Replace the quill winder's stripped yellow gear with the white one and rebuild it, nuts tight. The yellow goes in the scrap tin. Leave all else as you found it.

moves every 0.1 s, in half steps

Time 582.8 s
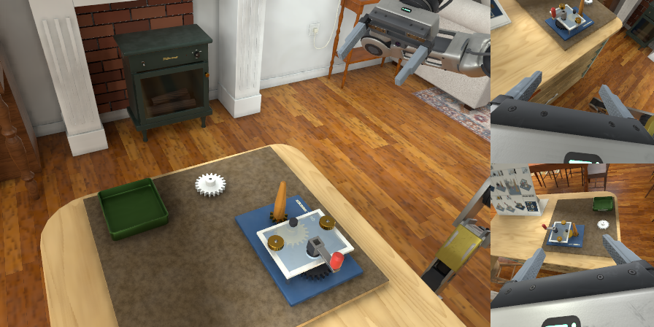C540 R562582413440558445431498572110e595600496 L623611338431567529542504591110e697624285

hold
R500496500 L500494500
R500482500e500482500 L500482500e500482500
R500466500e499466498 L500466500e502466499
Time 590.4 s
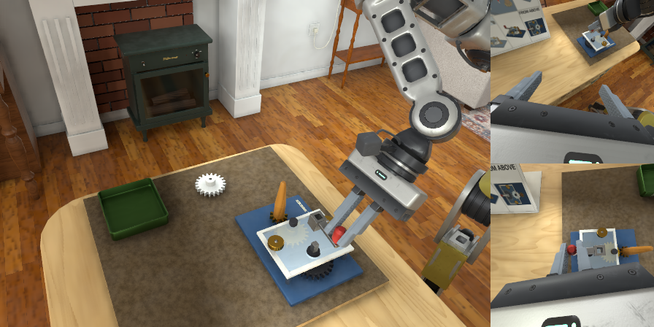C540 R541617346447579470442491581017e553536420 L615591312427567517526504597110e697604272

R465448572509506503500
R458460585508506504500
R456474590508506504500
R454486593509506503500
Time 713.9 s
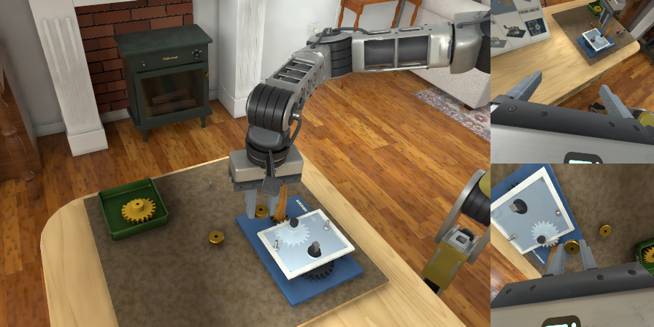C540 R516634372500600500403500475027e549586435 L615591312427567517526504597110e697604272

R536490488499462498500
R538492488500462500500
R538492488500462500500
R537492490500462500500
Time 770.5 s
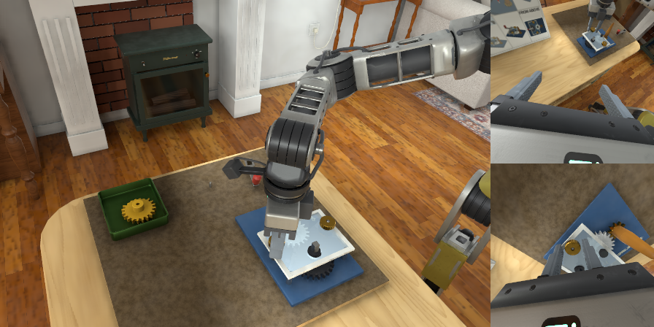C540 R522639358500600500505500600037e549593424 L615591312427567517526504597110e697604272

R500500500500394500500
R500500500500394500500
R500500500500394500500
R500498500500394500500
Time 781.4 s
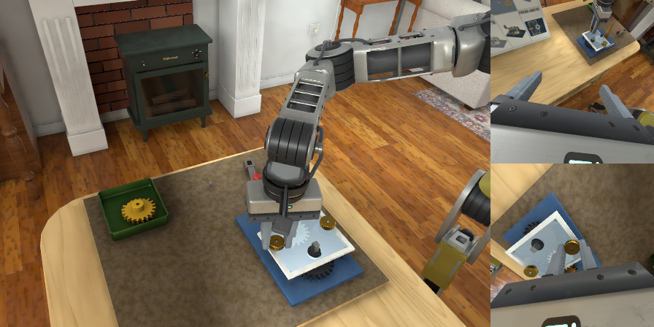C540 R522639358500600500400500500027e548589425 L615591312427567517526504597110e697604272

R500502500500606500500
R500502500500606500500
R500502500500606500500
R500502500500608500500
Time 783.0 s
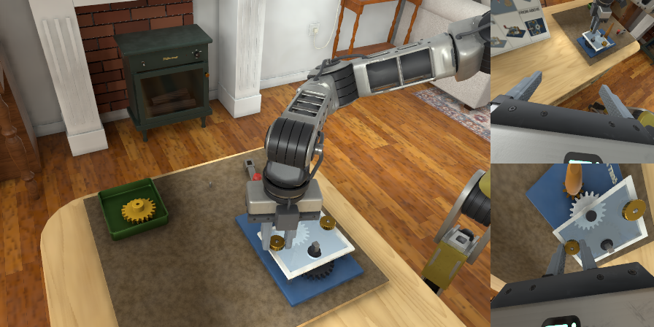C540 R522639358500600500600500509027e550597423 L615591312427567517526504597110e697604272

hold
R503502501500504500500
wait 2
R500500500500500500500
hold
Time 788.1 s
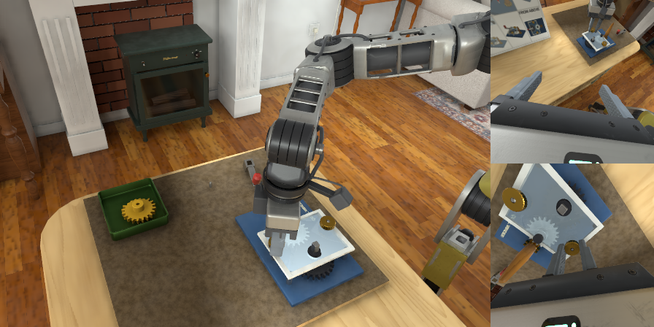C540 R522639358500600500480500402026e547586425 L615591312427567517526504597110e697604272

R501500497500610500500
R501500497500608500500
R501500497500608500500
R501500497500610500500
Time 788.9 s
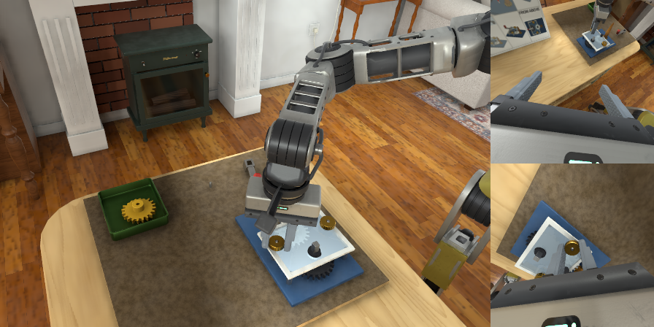C540 R522639358500600500403500525026e548589425 L615591312427567517526504597110e697604272

R499500498500610500500
R499500498500610500500
R499500498500608500500
R499500498500608500500
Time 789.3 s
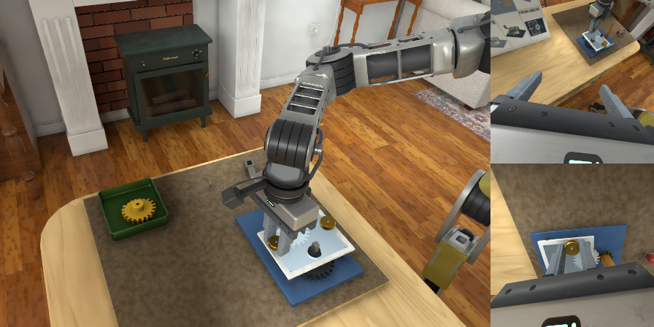C540 R522639358500600500451500587026e548591424 L615591312427567517526504597110e697604272

R500500500500610500500
R500500500500610500500
R500502500500608500500
R500502500500606500500
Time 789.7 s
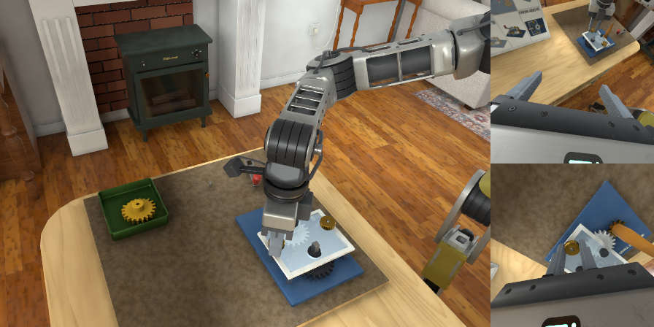C540 R522639358500600500530500595026e549593424 L615591312427567517526504597110e697604272

R500500500500600500500
R500500500500592500500
R500500500500578500500
R500500500500568500500
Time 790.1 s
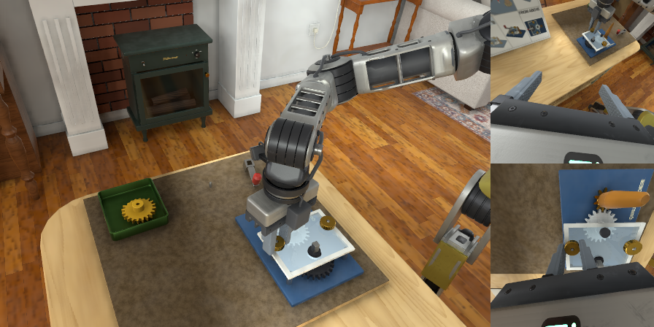C540 R522639358500600500581500559026e550595424 L615591312427567517526504597110e697604272

R500500500500556500500
R500500500500544500500
R500500500500526500500
hold
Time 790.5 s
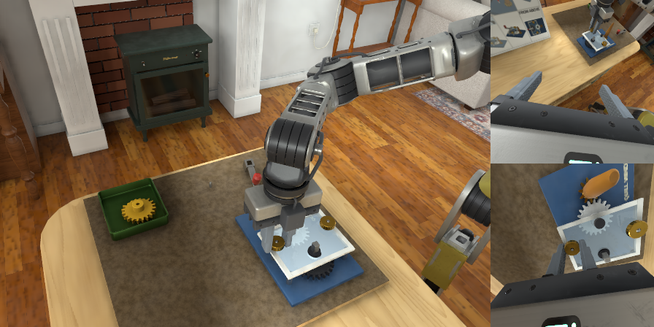C540 R522639358500600500593500536026e550596423 L615591312427567517526504597110e697604272

R500500500500504500500
hold
hold
R500500500500524500500
R502500499500546500500
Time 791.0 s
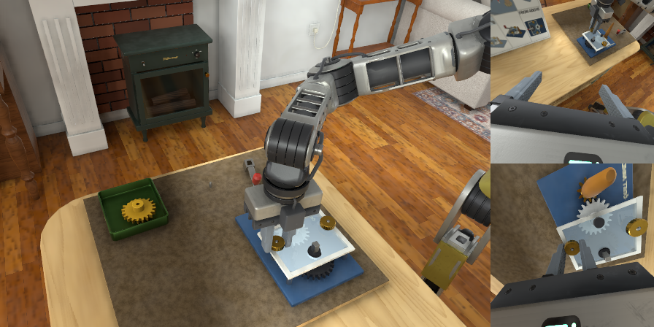C540 R522639358500600500595500530026e550596423 L615591312427567517526504597110e697604272

R502500499500554500500
R500500500500552500500
R501500502500534500500
hold
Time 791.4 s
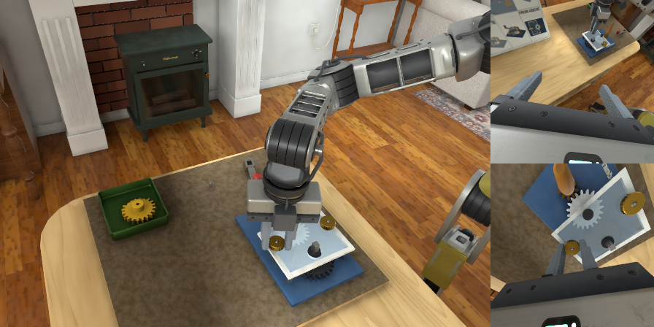C540 R522639358500600500600500498027e551597423 L615591312427567517526504597110e697604272

hold
R503500501500502500515
hold
R500500500
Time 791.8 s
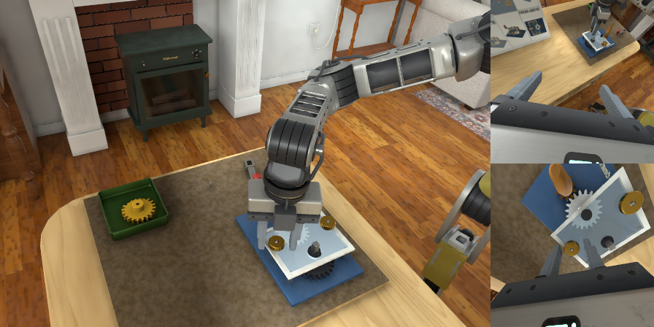C540 R523639358500600500600500497042e551597423 L615591312427567517526504597110e697604272

hold
R499500498500496500500
R500500500500476500500
R500500500500450500500
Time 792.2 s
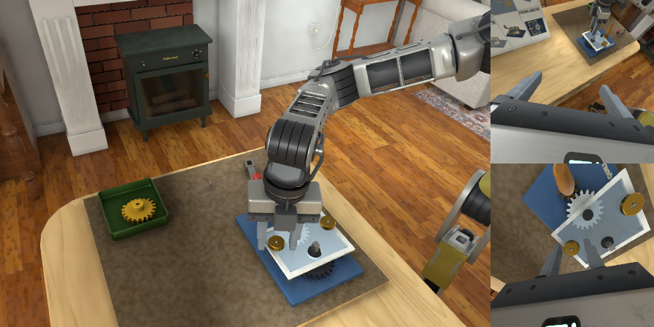C540 R523639358500600500600500504042e551597423 L615591312427567517526504597110e697604272

R500500500500422500500
R500500500500402500500
R500500500500394500500
R500498500500400500500
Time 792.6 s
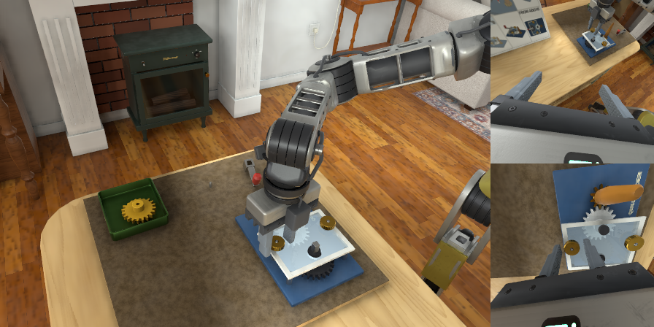C540 R523639358500600500576500566042e550595424 L615591312427567517526504597110e697604272

R500494500500438500500
R500486500500478500500
R500476500
R499468503501498502490
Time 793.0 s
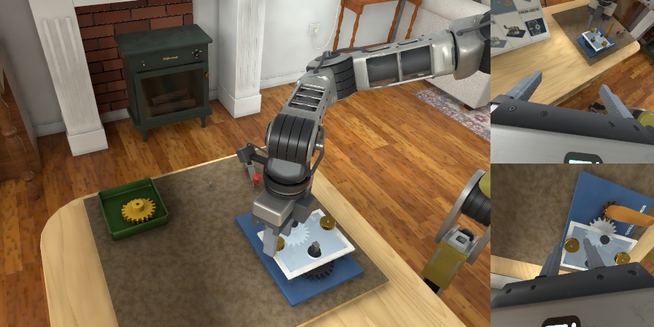C540 R523636358500600500555500584042e549593424 L615591312427567517526504597110e697604272

R494468514506488504500
R488472527513478506500
R483480539515472508500
R481484544516470510500
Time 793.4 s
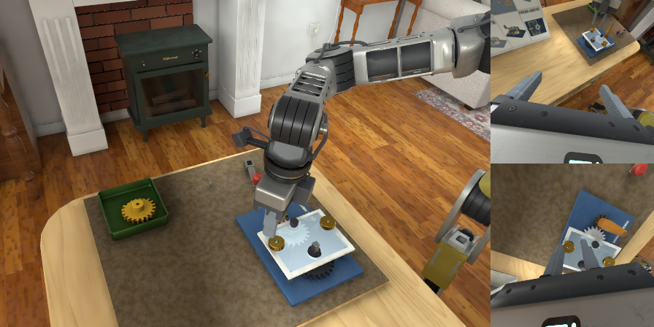C540 R520630363495600507542496591032e548589425 L615591312427567517526504597110e697604272

R480490549514470512500
R481492550514468512500
R481496550514468512500
R480498549513470513500
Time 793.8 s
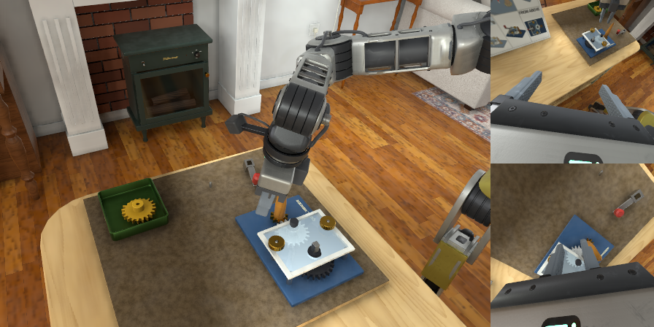C540 R516628374484598515521488597032e548587433 L615591312427567517526504597110e697604272

R482500548511470513500
R482500548511468515500
R484502547509468516500
R484504547507470517500
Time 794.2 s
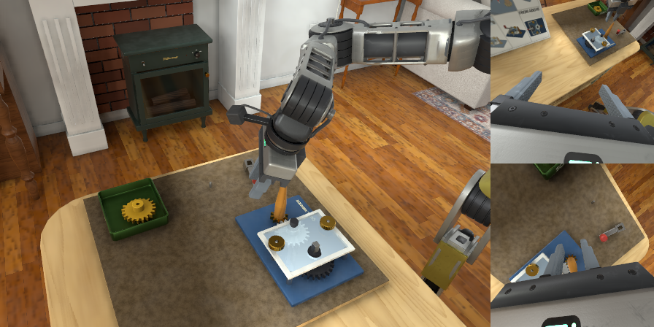C540 R512628384469594517499482598032e551584443 L615591312427567517526504597110e697604272

R486506549507470517500
R490510547507468517500
R493512544506468517500
R497514543504470518500
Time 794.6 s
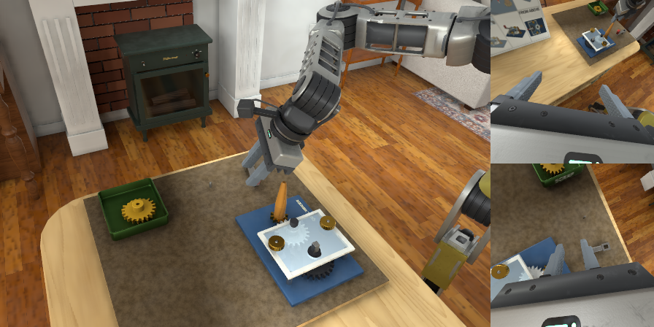C540 R510630393456589514481476595032e556579456 L615591312427567517526504597110e697604272

R504518539504470518500
R510522532504470518500
R516522522501474516500
R516518512500480513500
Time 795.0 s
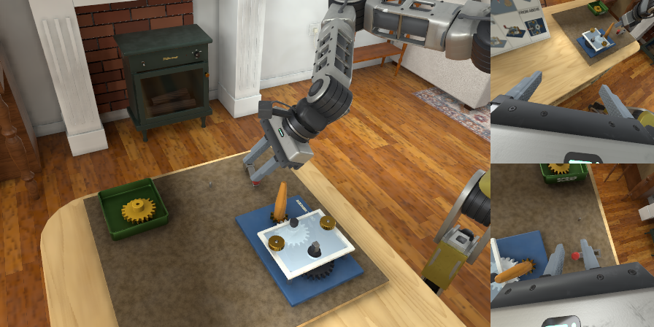C540 R512635401441581504463469588032e563573467 L615591312427567517526504597110e697604272

R514514504500486506500
R511510501499490504500
R504504501
R504504501501496502500
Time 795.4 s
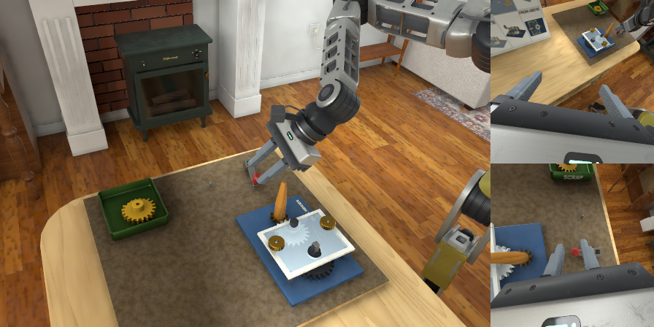C540 R514637402438578499457467584032e565571469 L615591312427567517526504597110e697604272

hold
hold
hold
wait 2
R500510506
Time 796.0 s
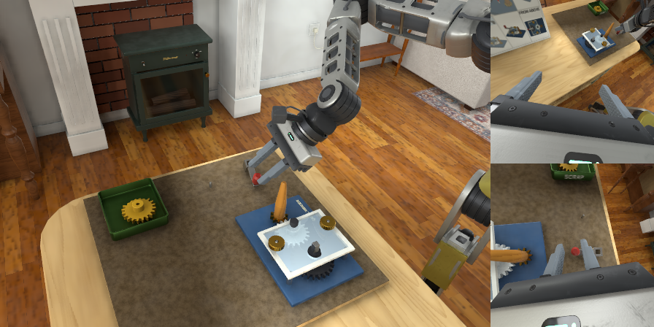C540 R515637402437578498457467584032e565571469 L615591312427567517526504597110e697604272

R499520511
R497526511
R497526509
R497526509
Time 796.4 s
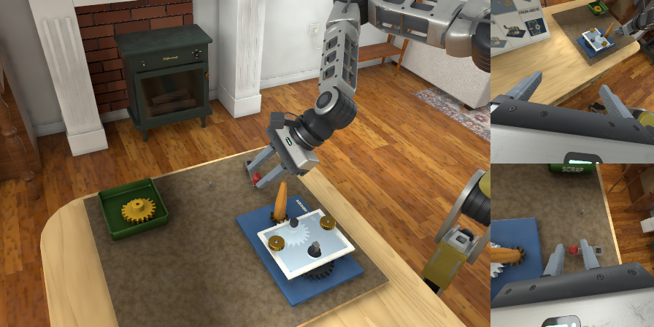C540 R514642404437578498457467584032e565571469 L615591312427567517526504597110e697604272

R498520507
R499512504
hold
R500500500
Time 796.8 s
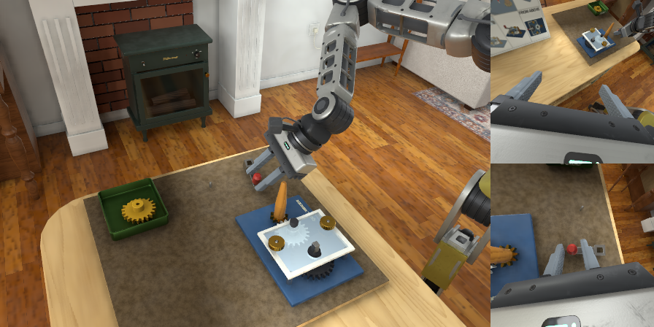C540 R514645405437578498457467584032e565571469 L615591312427567517526504597110e697604272

R500498500500500500468
hold
hold
hold
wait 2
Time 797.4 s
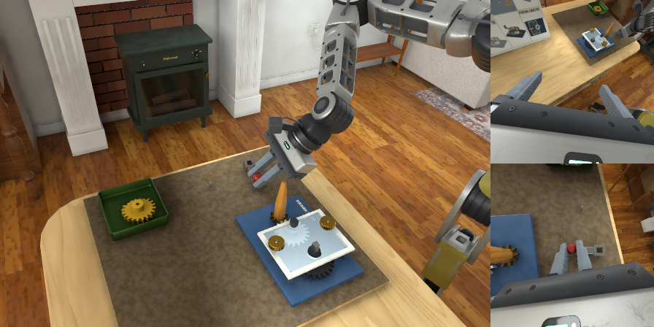C540 R514645405437578498457467584017e565571469 L615591312427567517526504597110e697604272

R500488500
R506476498
R527468491496498499500
R549464482491494497500
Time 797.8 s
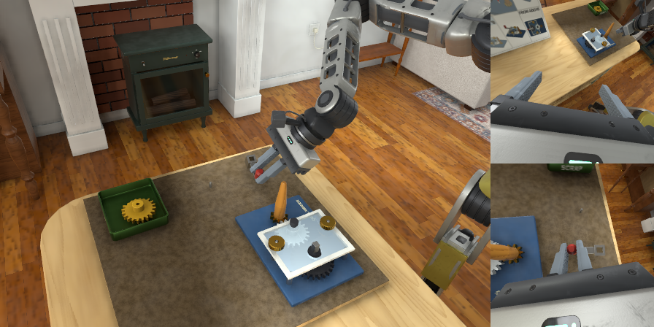C540 R516641404438578497456468584017e566569470 L615591312427567517526504597110e697604272

R562460457488492495500
R562460432488492495500
R556466415488492495500
R551468406486492494500
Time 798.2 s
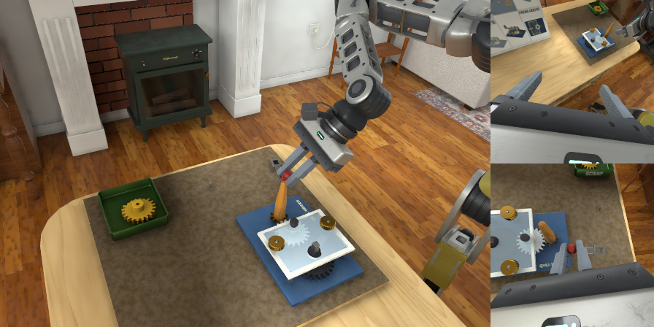C540 R528633394440579488451476584017e565571469 L615591312427567517526504597110e697604272

R546470403486492494500
R544472402487492494500
R541476400487492494500e459548419
R539478399486492494500e464544415
